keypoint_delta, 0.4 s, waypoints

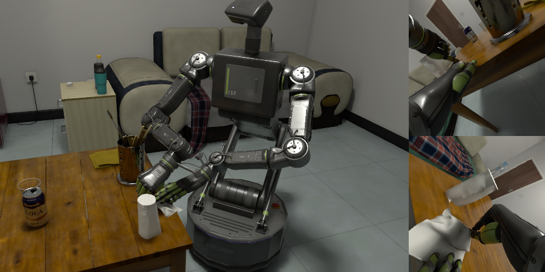R -172 719 966, -43 90 -4, -44 -25 -86, 0, tips 13 38 126, 17 50 125, 7 45 63, -10 43 56, -22 41 51. L -63 803 1083, -30 94 -18, 79 35 50, 30, tips 55 -104 74, 26 -143 97, 4 -154 101, -18 -145 97, -40 -123 85. Camera 1323, 2 43 90, 100 -5 0

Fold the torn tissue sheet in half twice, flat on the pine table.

R492512482508502522504505523t502515495i502489496m500500501r500500500l500500500 L499503499493496496516508510i500500500m501508509r500500500l500500500
